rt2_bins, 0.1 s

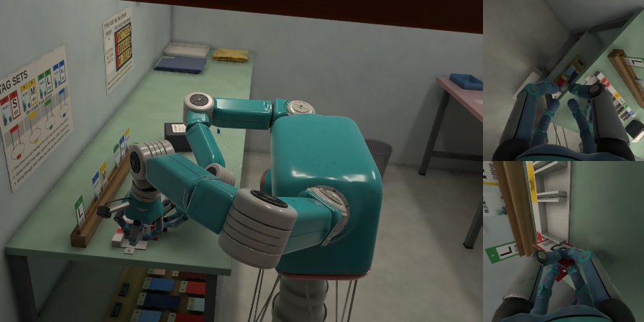R 433 22 45, 71 0 -71, -50 71 -50, 1, tips 0 -7 123, 8 0 123, 0 7 123, -7 0 124. L 436 273 186, 21 -18 -96, 98 -1 21, 24, tips 0 19 123, 19 0 123, 0 -18 123, -18 0 123. Base. Camera 224 1045 788, 0 -89 -46, -100 -4 8

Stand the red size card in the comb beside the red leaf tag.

0 128 128 128 128 128 128 247 128 127 128 129 128 128 128 129 128 127 128 128 128 128 128 128 128 128 205 128 128 128 128 128 128 128 128 128 128 128 128 128 128 128
